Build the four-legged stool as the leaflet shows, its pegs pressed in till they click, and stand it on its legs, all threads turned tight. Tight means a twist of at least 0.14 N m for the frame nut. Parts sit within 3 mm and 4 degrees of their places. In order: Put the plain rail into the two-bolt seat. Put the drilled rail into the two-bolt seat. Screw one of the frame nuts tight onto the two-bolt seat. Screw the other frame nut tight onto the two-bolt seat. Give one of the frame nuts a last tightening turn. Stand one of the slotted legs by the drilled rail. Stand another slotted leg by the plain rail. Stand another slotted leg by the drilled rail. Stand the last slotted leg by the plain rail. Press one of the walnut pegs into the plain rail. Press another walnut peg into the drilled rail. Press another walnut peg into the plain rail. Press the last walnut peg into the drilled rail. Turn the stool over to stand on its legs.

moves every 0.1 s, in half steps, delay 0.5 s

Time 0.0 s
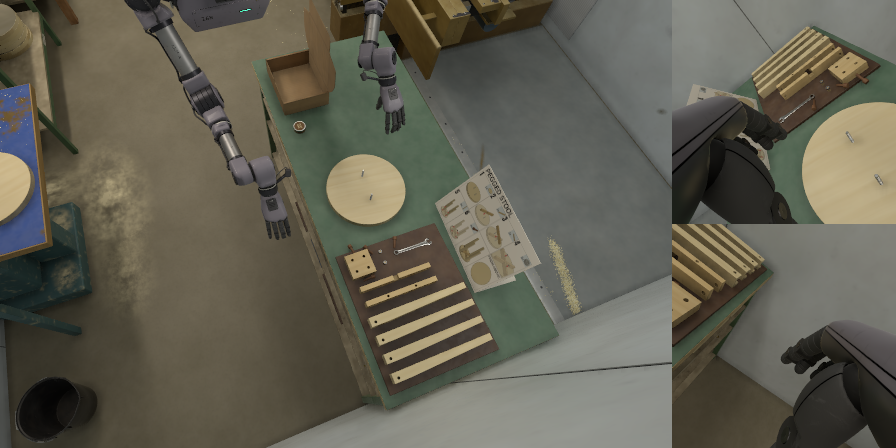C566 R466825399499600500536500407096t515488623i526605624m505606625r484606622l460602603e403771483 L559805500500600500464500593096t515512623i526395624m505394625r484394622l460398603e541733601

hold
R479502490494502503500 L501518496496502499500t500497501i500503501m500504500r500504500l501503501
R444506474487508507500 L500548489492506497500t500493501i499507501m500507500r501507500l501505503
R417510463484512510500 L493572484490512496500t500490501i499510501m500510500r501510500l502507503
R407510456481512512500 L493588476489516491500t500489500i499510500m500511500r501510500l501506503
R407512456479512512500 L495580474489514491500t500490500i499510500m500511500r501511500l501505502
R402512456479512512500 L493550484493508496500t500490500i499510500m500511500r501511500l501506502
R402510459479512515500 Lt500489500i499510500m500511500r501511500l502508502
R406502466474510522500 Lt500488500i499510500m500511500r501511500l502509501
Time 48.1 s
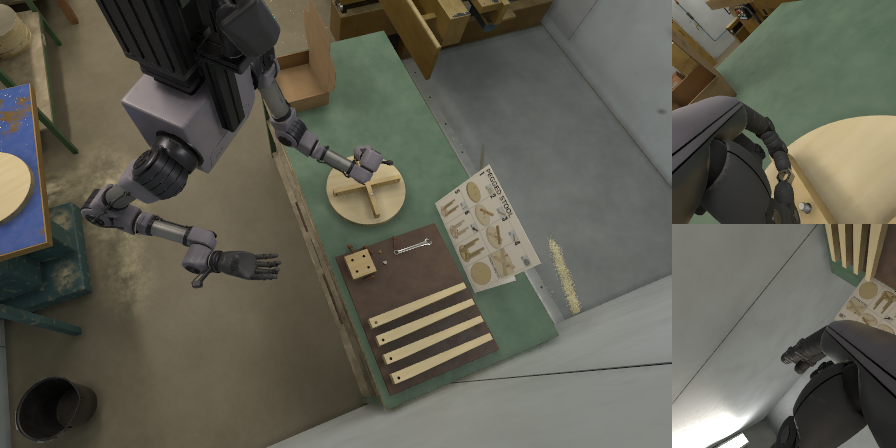C566 R458759336556417493581556483096t515488623i526605624m505606625r484606622l460602603e340772382 L548860482501600499518499402001t515465608i522444609m505455562r488457556l472460550e472796474

hold
hold
hold
hold
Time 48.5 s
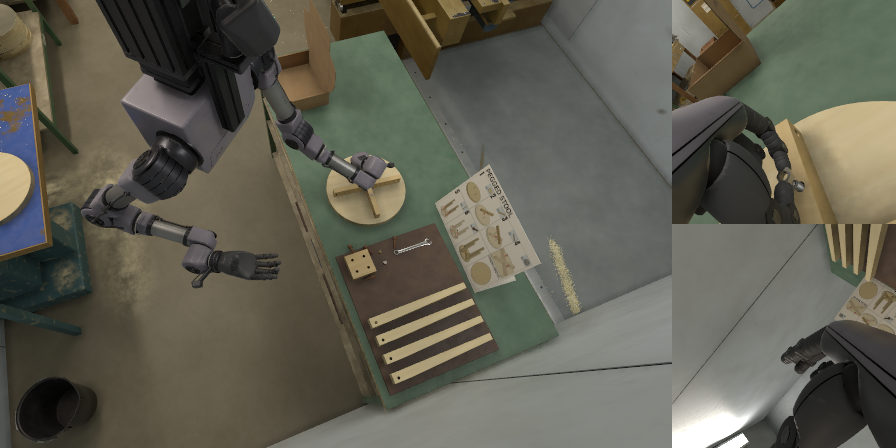C566 R458759336556417493581556483096t515488623i526605624m505606625r484606622l460602603e340772382 L545868480500600500536501407001t515465608i522444609m505455562r488457556l472460550e479793470

hold
L501500499
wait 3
L499506501t502493498
L499510501
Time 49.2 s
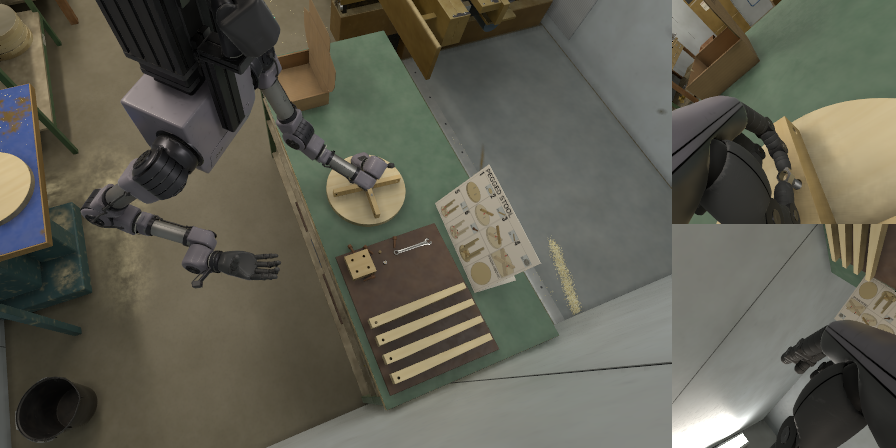C566 R458759336556417493581556483096t515488623i526605624m505606625r484606622l460602603e340772382 L546868480500600500536500407001t515465608i522444609m505455562r488457556l472460550e479793470

L500510500
L500510500
L500510500
L500510500
hold
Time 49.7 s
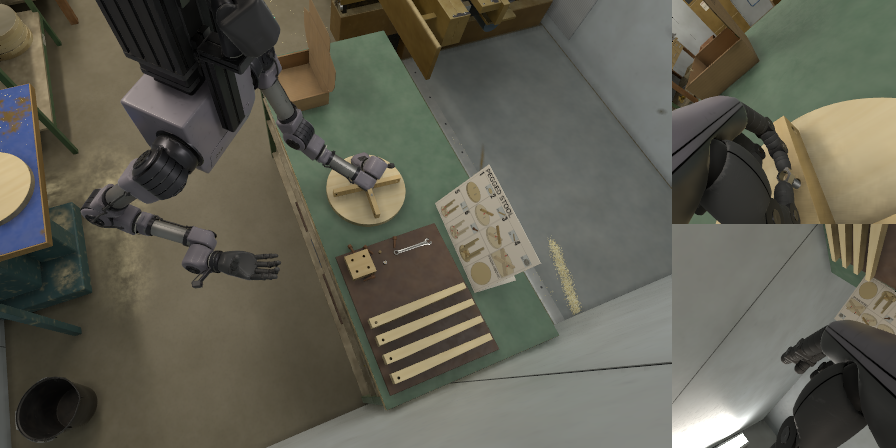C566 R458759336556417493581556483096t515488623i526605624m505606625r484606622l460602603e340772382 L546868480500600500536500407001t515465608i522444609m505455562r488457556l472460550e480793469

hold
Lt503491497
hold
L499502499500504500500
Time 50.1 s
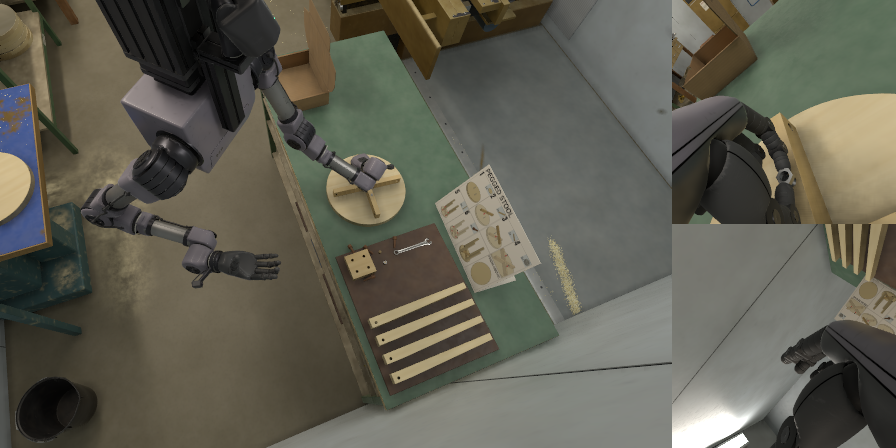C566 R458759336556417493581556483096t515488623i526605624m505606625r484606622l460602603e340772382 L546870480500600500536500407001t515466608i522444608m505455562r488457556l472460550e480792469

L500502500500528500500
L501502504500558500500
L501502504499586499500
L501502504499604499500
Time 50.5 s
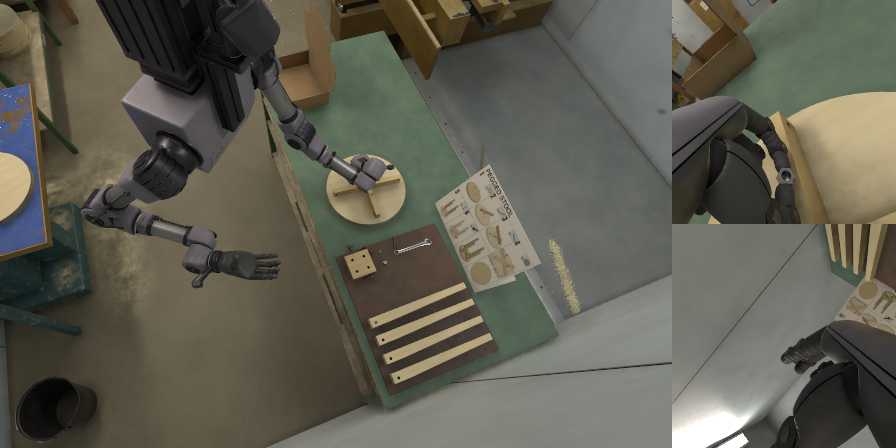C566 R458759336556417493581556483096t515488623i526605624m505606625r484606622l460602603e340772382 L546871480500600500536500407001t515466609i522445608m505455562r488457556l472460550e481792469

L500502506501614499500
L500502506501612499500
L500502506500612497500
L501500504499614499500t500492496i500505498
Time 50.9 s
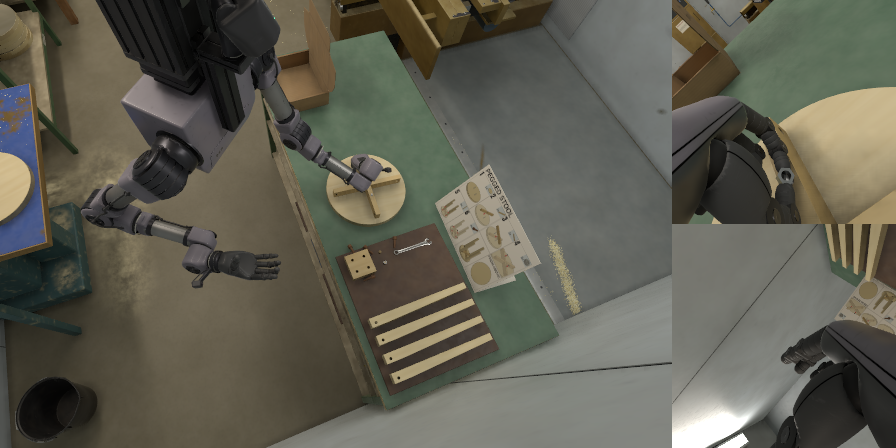C566 R458759336556417493581556483096t515488623i526605624m505606625r484606622l460602603e340772382 L546871480499600500515500401001t515466609i522445608m505455562r488457556l472460550e475795470

L501500504499606499500
L503500503499604499500
L504498504499598499500t498493497
L504498504499592499500
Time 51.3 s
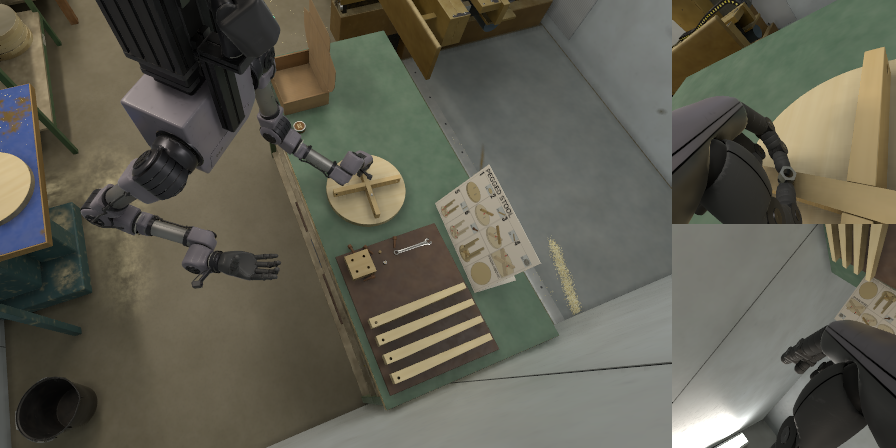C566 R458759336556417494581556483096t515488623i526605624m505606625r484606622l460602603e340772382 L547871481499600500439499421000t517464608i522447607m505455562r488457556l472460550e456799481

L504498504499592499500
L506498503499594499500
L504498501500590500500
L503498500500596500500i500507496
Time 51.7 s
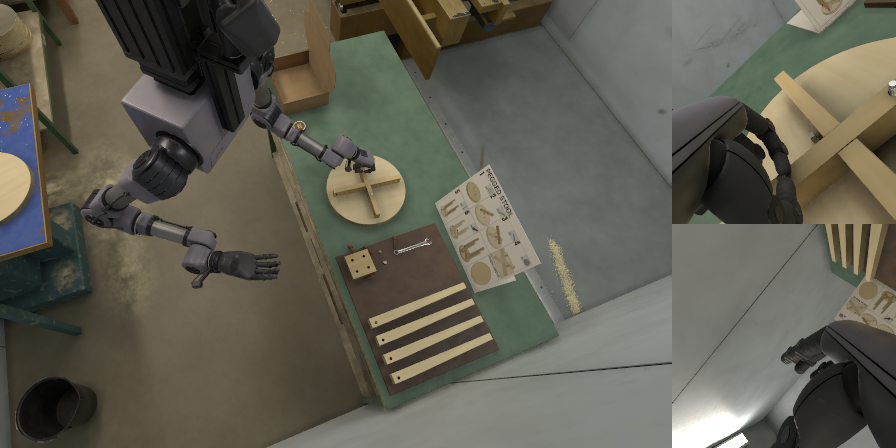C566 R458759336556417494581556483096t515488623i526605624m505606625r484606622l460602603e340772381 L547872480499600500400499491000t518464608i522446608m505455562r488457556l472460550e448797496

L501498499499602501500
L501498499499608501500
L499498499499614501500
L497498500499616501500t502495498i499508496
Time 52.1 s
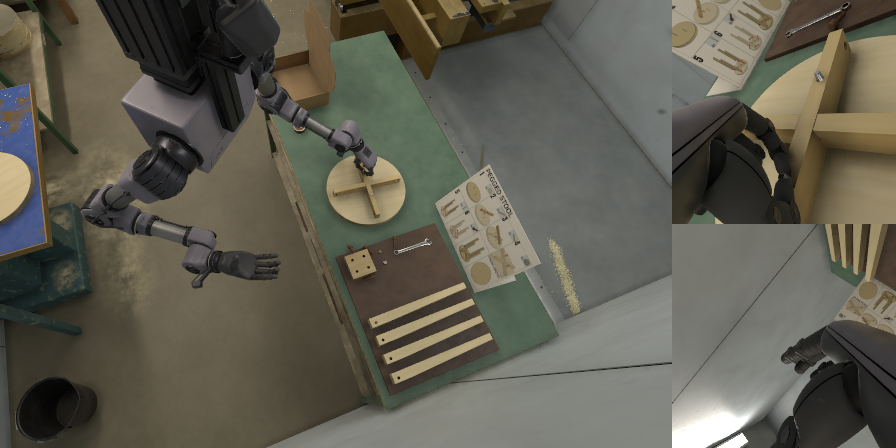C566 R458759336556417493581556483096t515488623i526605624m505606625r484606622l460602603e340772382 L548872480500600500418500557000t516463607i522446608m505455562r488457556l472460550e455793510

L494500500500614503500i499509495
L494500503503616503500
L494498506503614503500
L494496506501584504500t502495498i500506497
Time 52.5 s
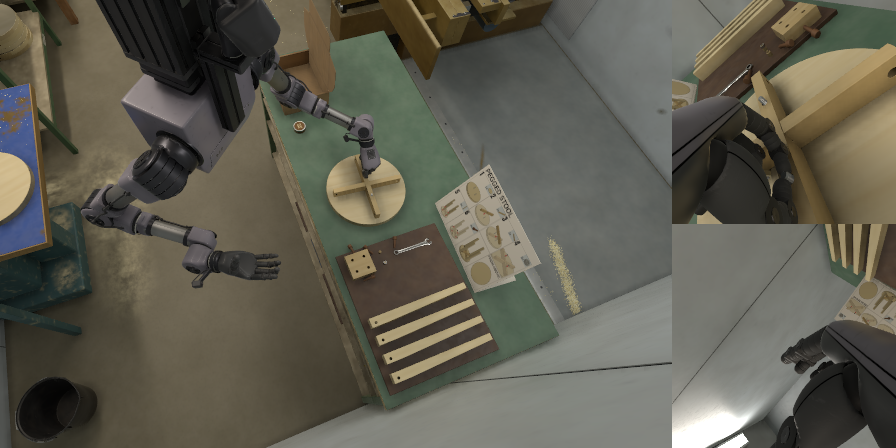C566 R458759336556417493581556483096t515488623i526605624m505606625r484606622l460602603e340772382 L548872480501600501479499598000t515462607i522446608m505455562r488457556l472460550e473789511

L497496506501540501500t502495498i500507497
Lt502495498
L500498508t502495498
Lt502495498i500507497
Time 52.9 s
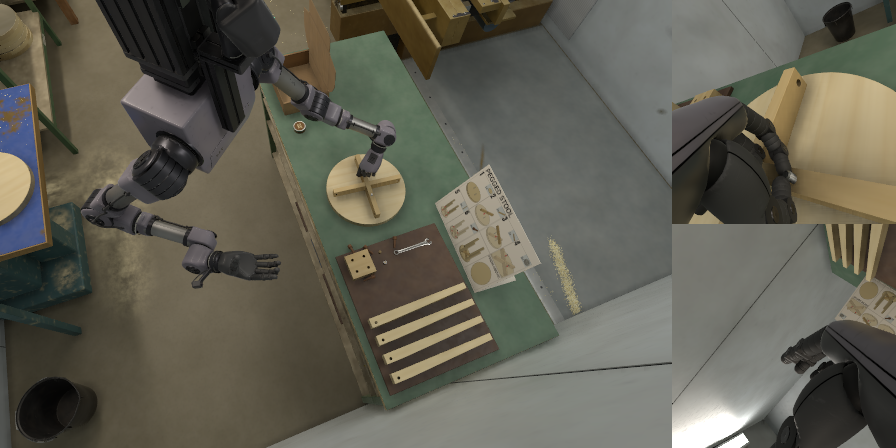C566 R458759336556417493581556483096t515488623i526605624m505606625r484606622l460602603e340772382 L548872478501600500561499579000t515460607i521447608m505455562r488457556l472460550e496784493

L501496504
L501492499t502495498
L504476496501498501500t502495498i499508496
L506456497501496501500
